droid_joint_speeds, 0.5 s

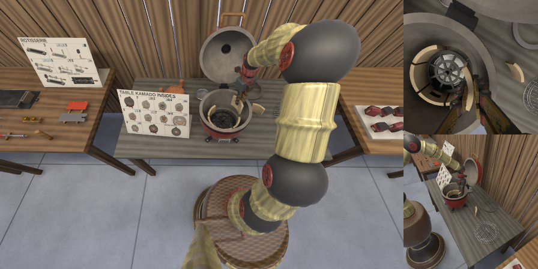R joints 7 15 25 93 0 47 147, 595 -65 231, 0 0 -100, 44 -90 0, 11. Torso joints 189. Base. Camera 41 187 940, 45 -3 -89, -6 -100 0

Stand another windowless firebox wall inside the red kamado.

[0.01, 0.07, -0.03, 0.04, 0.00, -0.08, 0.02, 1.00, 0.000, 0.000, 0.000, 0.000]
